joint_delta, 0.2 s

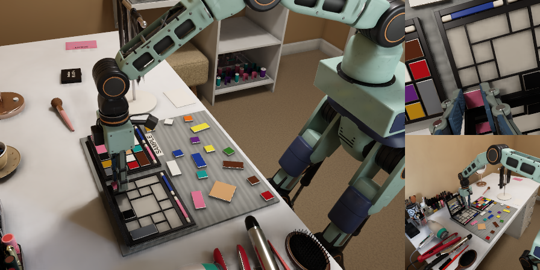R joints 8 69 5 55 -5 55 -4, 686 -70 50, 1 0 -100, 0 100 0, 26. Torso joints 367. Base. Camera 832 635 732, -37 -70 -61, -90 43 5

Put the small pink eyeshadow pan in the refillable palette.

R500507500498500495500496 B500500500
